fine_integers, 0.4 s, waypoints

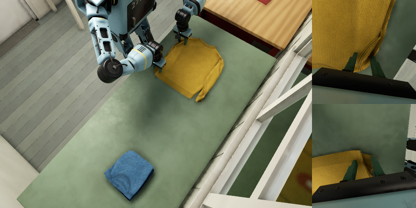R 308 -171 28, 4 1 -100, -100 1 -4, 41. L 317 97 30, 9 1 -100, -100 1 -9, 39. Base. Camera 749 -710 1180, -24 28 -93, 80 60 -3
30810,-17131,2848,-21825,22067,-383,4054,31681,9740,3033,-21594,21849,-908,3927,0,0,0

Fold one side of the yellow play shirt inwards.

30809,-17139,2423,-21831,22066,-375,4054,31699,9707,2477,-21589,21858,-910,3927,1,-10,0
